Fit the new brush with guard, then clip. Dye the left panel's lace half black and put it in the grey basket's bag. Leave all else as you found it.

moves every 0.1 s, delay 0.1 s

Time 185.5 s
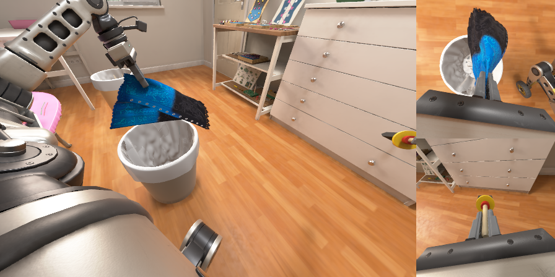C542 R631561312548557566581500442011e612563212 L444550373529595509529500404005e397531312 E535542

L467519512497500510500
L468519511497500510500
L473522511497500510500
L479525510497500510500
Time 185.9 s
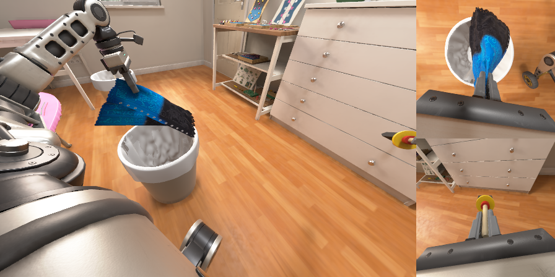C542 R631561312548557566581500442011e612563212 L431558378515599504529500404005e398532314 E535542

L487529509498500508500
L496532508499500506500
L504535507499500506500
L510535507499499505500
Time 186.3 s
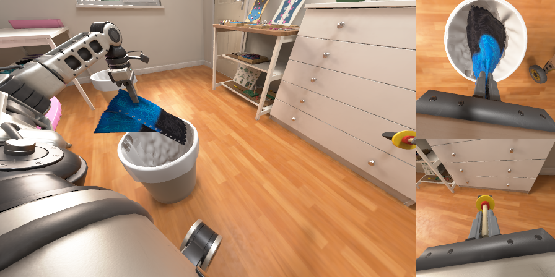C542 R631561312548557566581500442011e612563212 L426571382504600501529500404005e400535316 E535542

L516533508499500503500
L520529508
L524526508e513511511
L526525509
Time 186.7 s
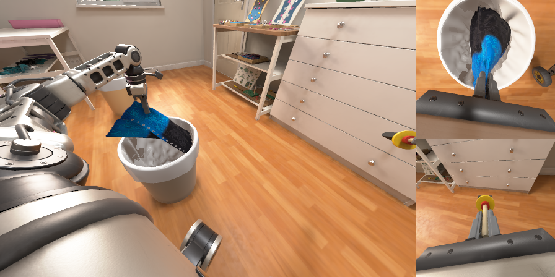C542 R631561312548557566581500442011e612563212 L432584385500600500529500404005e405540319 E535542

L524525508
L520528506
L516530505
L512532504
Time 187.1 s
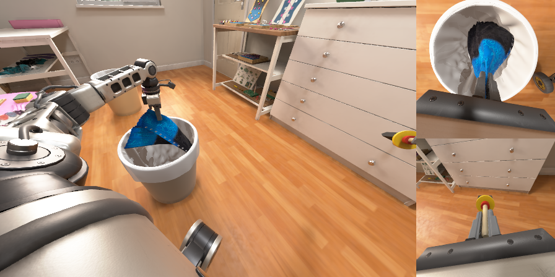C542 R631561312548557566581500442011e612563212 L443597388500600500529500404005e411546323 E535542

L507535503
L504537501
L502538500
L501538500
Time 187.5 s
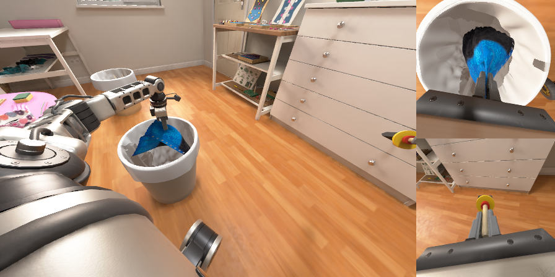C542 R631561312548557566581500442011e612563212 L446612389500600500529500404005e414552324 E535542

L500539500
L500539500
L500539501
L500536501
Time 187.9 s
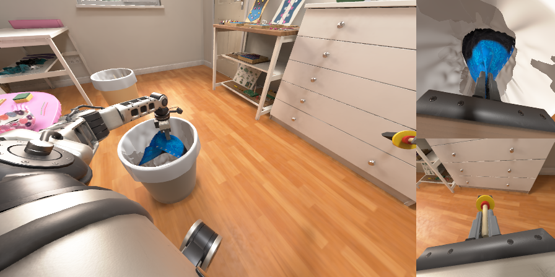C542 R631561312548557566581500442011e612563212 L446627389500600500529500404005e418558324 E535542

L500522500
L500507500
hold
hold
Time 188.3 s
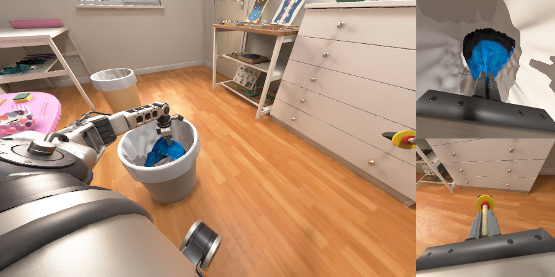C542 R631561312548557566581500442011e612563212 L446637389500600500529500404005e421562324 E535542

L500499500
hold
hold
hold
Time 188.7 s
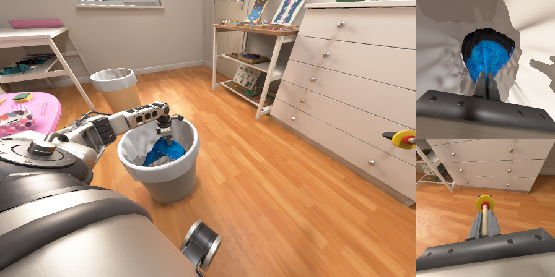C542 R631561312548557566581500442011e612563212 L446637389500600500529500404005e421562324 E535542

hold
hold
hold
hold
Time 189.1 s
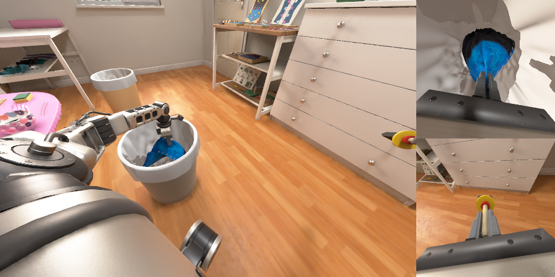C542 R631561312548557566581500442011e612563212 L446637389500600500529500404005e421562324 E535542

hold
hold
hold
L500500500500500500540
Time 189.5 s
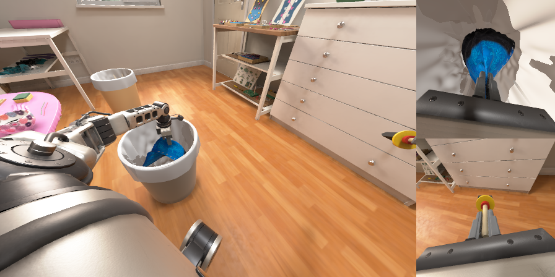C542 R631561312548557566581500442011e612563212 L446637389500600500529500404005e421562324 E535542

L500500500500500500540
L501500500500500500540
L500500500
hold
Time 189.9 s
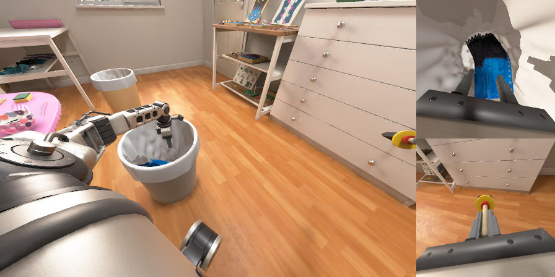C542 R631561312548557566581500442011e612563212 L446637389500600500529500404050e421562324 E535542

hold
hold
L498485500501500498500
L495462499501500496500e478478496
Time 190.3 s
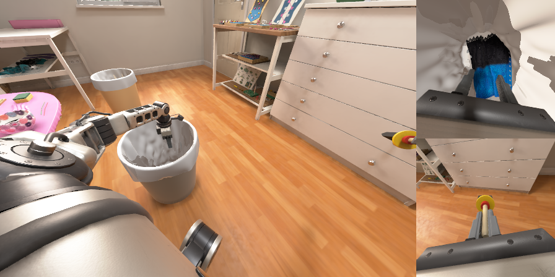C542 R631561312548557566581500442011e612563212 L446637389500600500529500404050e421562324 E535542

L492446498501500495500
L491443497501500495500
L491444496501500495500
L492444497501500495500
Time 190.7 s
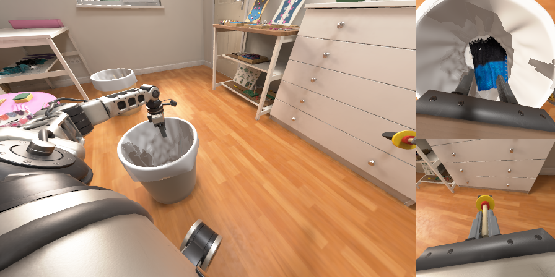C542 R631561312548557566581500442011e612563212 L443617388506600502529500404050e411552322 E535542

L493445497502500494500
L495446496502500494500
L500451494501500495500
L506458492501500495500
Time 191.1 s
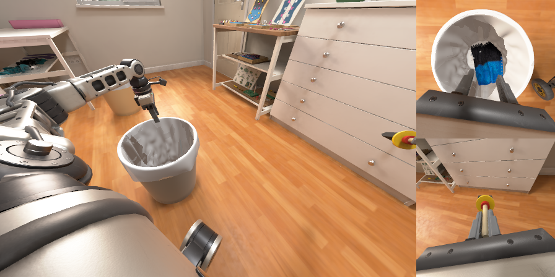C542 R631561312548557566581500442011e612563212 L440593387514599505529501404050e403542318 E535542

L514466489501500496500
L521473486
L529482483500500499500
L536489480
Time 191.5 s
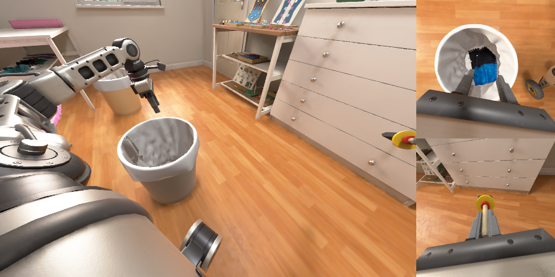C542 R631561312548557566581500442011e612563212 L447577381519598506529501404050e401537316 E535542

L542495477
L546498475
L548499475
L548500475e518513514
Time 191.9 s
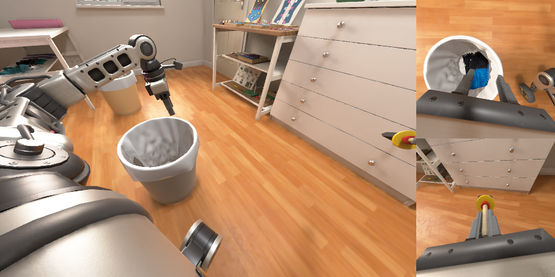C542 R631561312548557566581500442011e612563212 L465574371520598507529501404050e404540319 E535542

L538501480
L523500488
L513500493
L511500494
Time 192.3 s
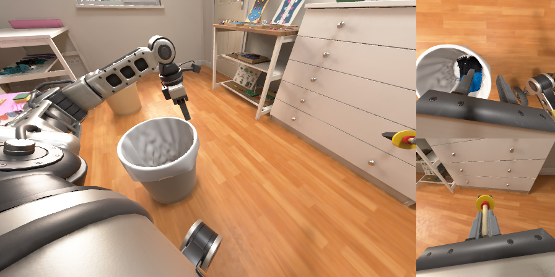C542 R631561312548557566581500442011e612563212 L479574364520598507529500404050e411544324 E535542

L513499494500501500500e512511506
L516498495501502501500e528533509
L511500495500500500500e537552505
L506503494499498499500e529542500
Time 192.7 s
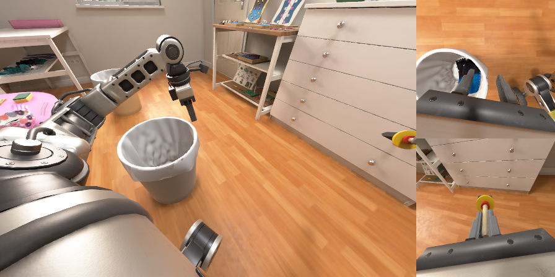C542 R631561312548557566581500442011e612563212 L485574361519598507527501404050e417551326 E535542

L506503495e517519500
L507500497
L503500499
hold
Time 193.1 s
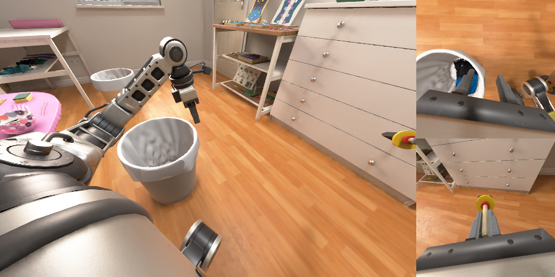C542 R631561312548557566581500442011e612563212 L488574359520598507529500404050e426563326 E535542

hold
R478496508497493501500
R456493515494486501500
R446491518493484501500
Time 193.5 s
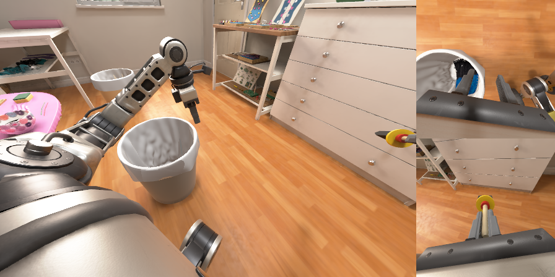C542 R625560314543560568585499447011e612562213 L488574359520598506529500404050e426563326 E535542

R447491517493484501500
R447491518492483502500
R447491517492483502500
R447492517493484501500
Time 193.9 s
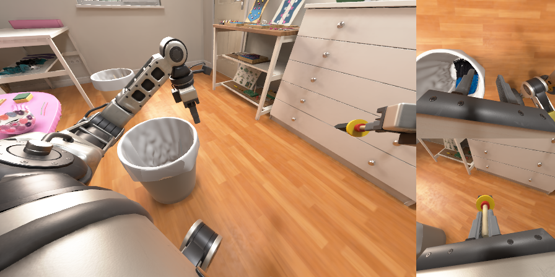C542 R602556322525568569595496470011e610559226 L488574359520598506529500404050e426563326 E535542

R448491516493484501500
R448491516493484502500
R448491516493484502500
R447492516493484502500
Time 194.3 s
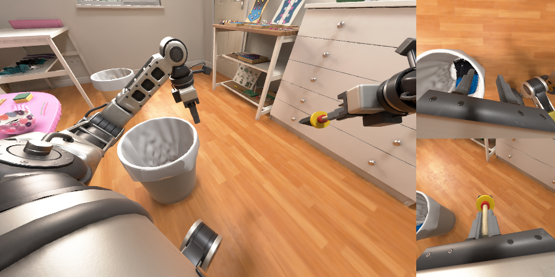C542 R582553328509575565599496491011e604553240 L488574359520598506529500404050e426563326 E535542

R447491516493484502500
R448491516493483501500
R452491514494484501500
R470494508496491501500
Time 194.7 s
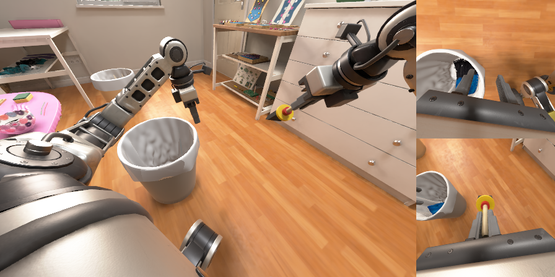C542 R557549336490583555598499519011e594546254 L488574359520598506529500404050e426563326 E535542

R490498503
hold
hold
hold
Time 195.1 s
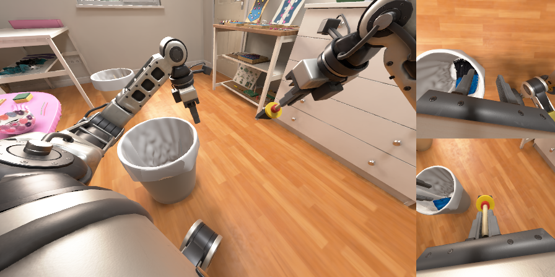C542 R552548338487584553597500524011e590543258 L488574359520598506529500404050e426563326 E535542

hold
hold
hold
B503500497
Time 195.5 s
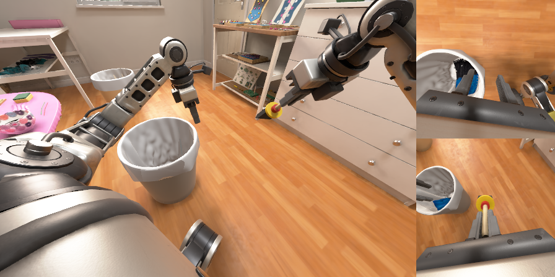C542 R552548338487584553597500524011e590543258 L488574359520598506529500404050e426563326 E535542

R500499499 B513500489
B527499478
R502501500 L501501500 B541499467
Re498503501 B552498459
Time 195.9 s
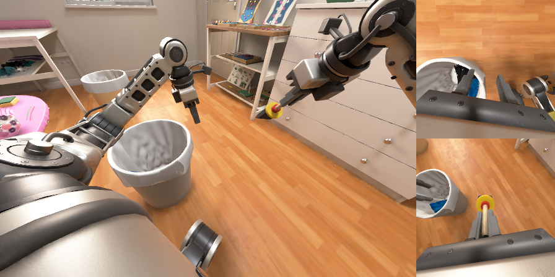C542 R552547337487584553597500524011e588543257 L488574359520598507529500404050e423563324 E535542

L501501500 B558498453
L501500500 B561497451
B559497452
B554498456
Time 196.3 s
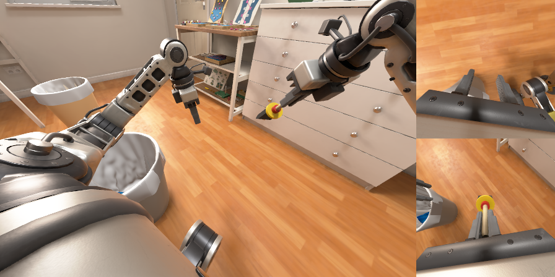C542 R552548337487584553597500524011e587544257 L488575359520598506529500404050e422563322 E535542

B545499462
B534499471
B521499483
R499499500 L499500500500500500500
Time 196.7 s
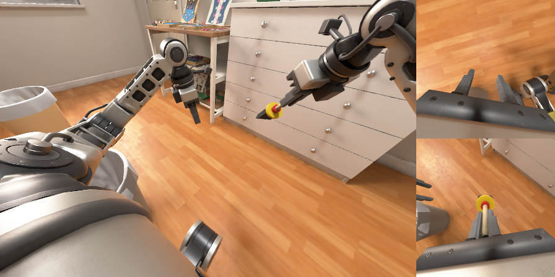C543 R552548337487584553597500524011e588544258 L488575359520598506529500404050e424563325 E535542

B502500502
B504500506
L500500500 B509500509
B514500512
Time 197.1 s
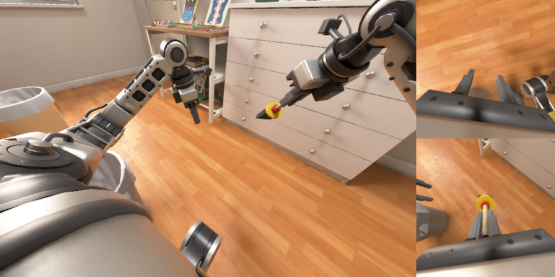C542 R552548337487584553597500524011e589544258 L488575359520598506529500404050e426563326 E535542

B518500515
B521501518
B524501522
R499500500 B528501525
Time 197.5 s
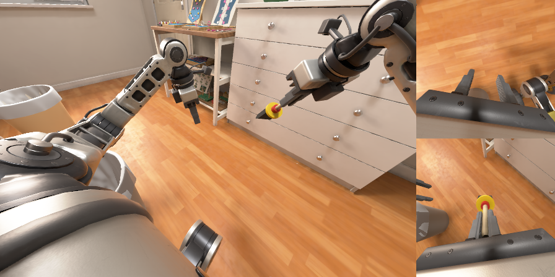C542 R552548337487584553597500524011e589544258 L488575359520598506529500404050e426563326 E535542

L499500500 B531500528
R500500501500499500500 B534501531
B537501534
B541501537
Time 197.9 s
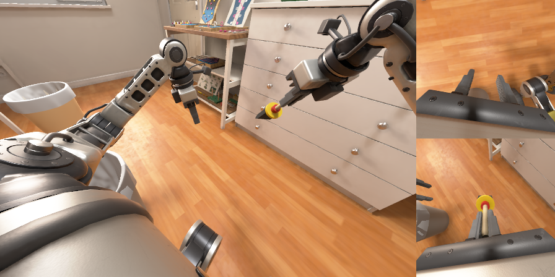C542 R552548338487584553597500525011e589544255 L487575359520598506529500404050e426563326 E535542

B544501540
R499500500 B547502542
B549503545
B552503548
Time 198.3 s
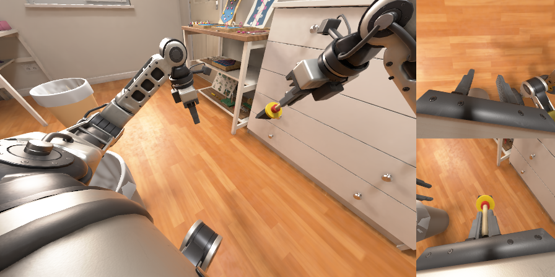C542 R552548338487584553597500525011e588544255 L487575359520598506529500404050e426563325 E535542

B555502550
B557502552
B560503554
B562504557
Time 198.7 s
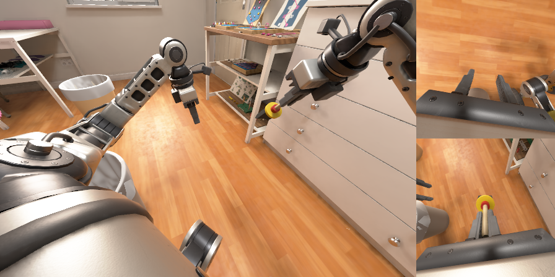C542 R552548338487584553597500525011e588544254 L487575359520598506529500404050e426563325 E535542

B564504559
B566504560
B568503561
B569504563
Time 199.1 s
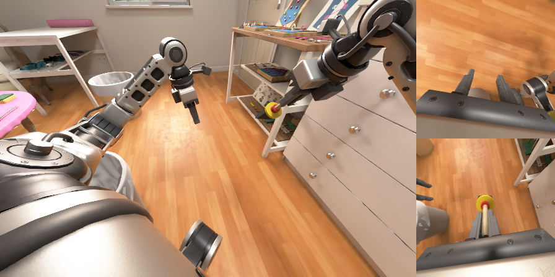C542 R552548338487584553597500525011e588544253 L487575359520598506529500404050e426563325 E535542

B570504565
B572505566
L499500500 B574504567
B575505568
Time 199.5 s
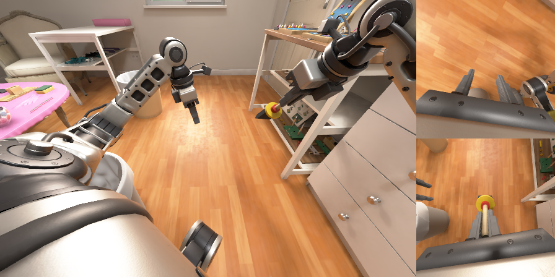C542 R552548338487584553597500525011e588544253 L487575359520598506529500404050e426563325 E535542

L500500500 B575505569
B575505569
B576505570
B577505570
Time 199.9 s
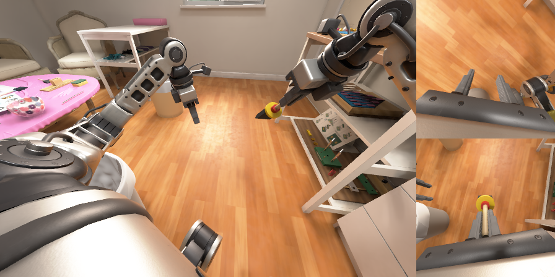C542 R552548338487584553597500525011e589544258 L487575359520598506529500404050e425563326 E535542

B577505570
B576505570
B576505570
B576504569
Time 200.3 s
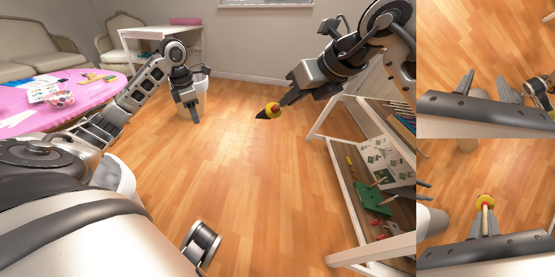C542 R552548338487584553597500525011e589544258 L487575359520598506529500404050e425563326 E535542

B575504568
B574505568
B574505568
B573504566
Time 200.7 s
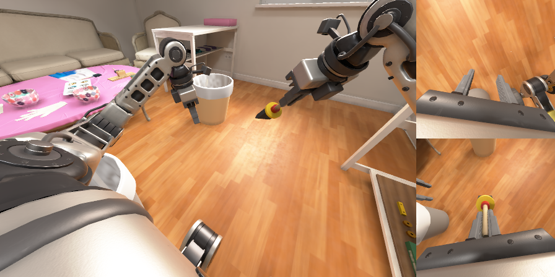C542 R552548338487584553597500525011e589544258 L487575359520598506529500404050e425563326 E535542

B571504565
B569504564
B568504562
B567504560
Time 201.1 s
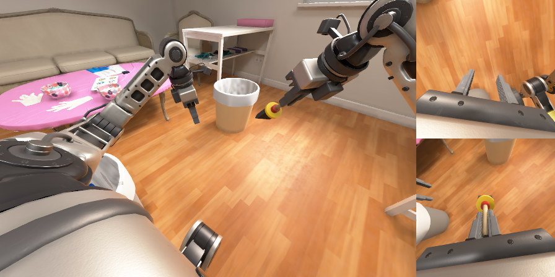C542 R552548338487584553597500525011e588544253 L487575359520598506529500404050e426563325 E535542

B565504559
B562503558
B560503555
B558503553
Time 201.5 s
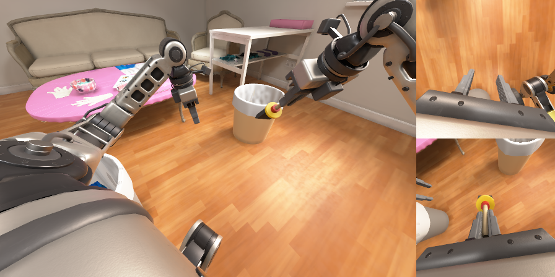C542 R552548338487584553597500525011e589544258 L487575359520598506529500404050e425563326 E535542

B556503551
B553502548
B550502546
B547502543
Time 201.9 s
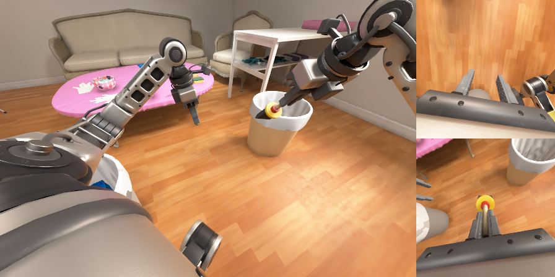C542 R552548338487584553597500525011e588544255 L487575359520598506529500404050e425563325 E535542

B545502541
L501500500 B542501538
B538501535
B535501532
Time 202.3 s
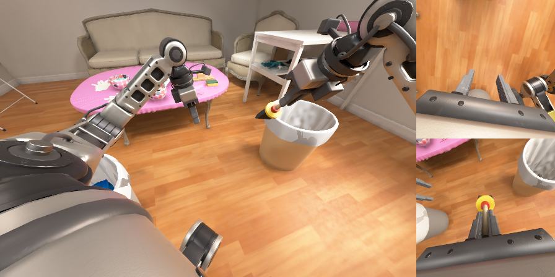C542 R552548338487584553597500525011e588544255 L487575359520598506529500404050e426563326 E535542

B532501529
R501500500 B528500526
B524500522
B521500519
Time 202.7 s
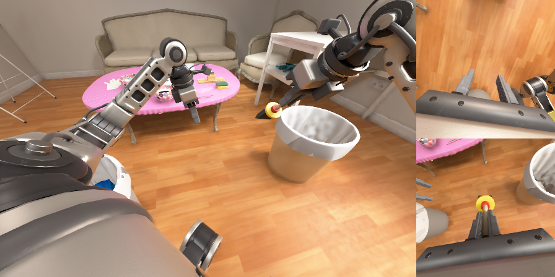C542 R552548338487584553597500525011e589544257 L487575359520598506529500404050e426563326 E535542

B518501516
R500500499 L501500500 B515501514
B511500510
B507500506
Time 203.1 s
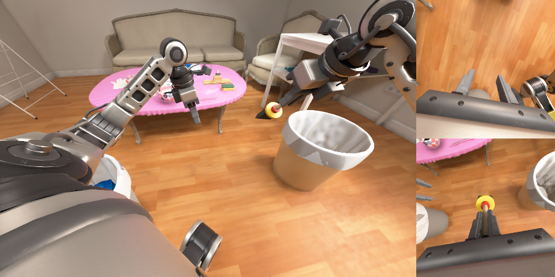C542 R552548337487584553597500525011e589544257 L488575359520598506529500404050e426563326 E535542

B503500503
B503500504
B508500509
B517500517
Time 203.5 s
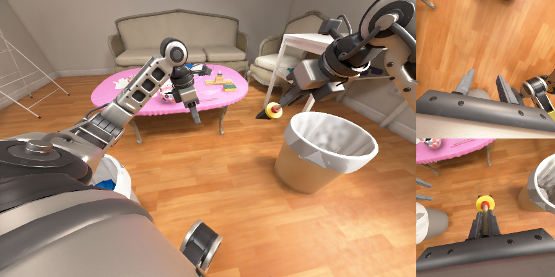C542 R552548337487584553597500525011e589544258 L488575359520598506529500404050e426563327 E535542

B526500526
R500500501 L499501500 B533501534
B540502542
R499500501 L499500500 B546502549
